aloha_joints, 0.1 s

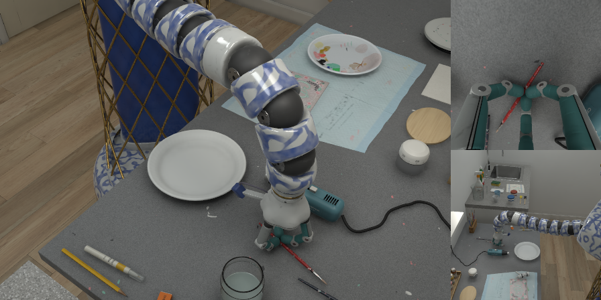R joints -35 24 4 6 2 -32 -92, 822 208 -1, 0 0 -100, -49 87 0, 3, tips 0 -12 132, 7 4 132, -7 5 132. Torso joints 496. Camera 1344 3 782, -71 13 -70, 17 99 1
[-0.603, 0.424, 0.061, 0.099, 0.035, -0.557, -1.599, 0.02, 0.000, -0.012, 0.132, 0.007, 0.004, 0.132, -0.007, 0.005, 0.132, 0.496]

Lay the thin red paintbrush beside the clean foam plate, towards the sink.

[-0.625, 0.424, 0.077, 0.100, 0.044, -0.559, -1.605, 0.00, 0.000, -0.010, 0.131, 0.003, 0.002, 0.129, -0.003, 0.002, 0.129, 0.514]
